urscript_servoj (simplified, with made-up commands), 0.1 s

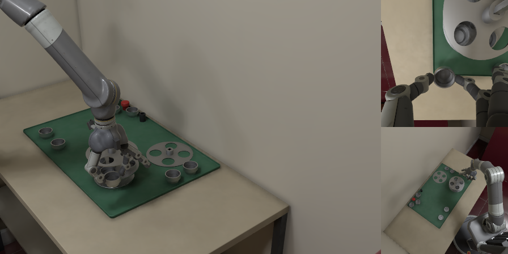R joints 7 39 -10 103 0 44 -64, 600 -132 129, 3 1 -100, 87 50 3, 47, tips 0 -36 175, 30 111 168, 0 34 178, -30 112 167. Torso joints 841. Base. Camera 653 -1401 999, 13 86 -49, 99 -15 0
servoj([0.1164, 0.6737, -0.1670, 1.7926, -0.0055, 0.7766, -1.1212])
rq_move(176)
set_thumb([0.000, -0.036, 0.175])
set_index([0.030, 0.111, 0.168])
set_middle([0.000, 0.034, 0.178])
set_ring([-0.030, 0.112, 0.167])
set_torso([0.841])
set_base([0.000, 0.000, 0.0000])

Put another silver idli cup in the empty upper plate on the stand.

servoj([0.0372, 0.5956, -0.1797, 1.8345, -0.0378, 0.8252, -1.0559])
rq_move(201)
set_thumb([0.000, -0.022, 0.172])
set_index([0.030, 0.104, 0.172])
set_middle([0.000, 0.011, 0.171])
set_ring([-0.030, 0.104, 0.172])
